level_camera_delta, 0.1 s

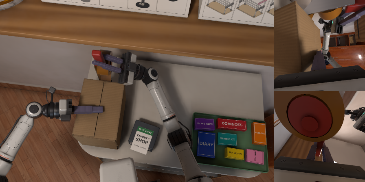R -149 850 485, -82 -58 1, -13 17 -98, 22. L -151 1023 336, 96 27 10, 27 -96 3, 0. Base. Camera 1239, 1 92 38, 100 -1 0

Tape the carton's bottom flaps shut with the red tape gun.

R499500495497499501490 L499508500499500502500 B500500500
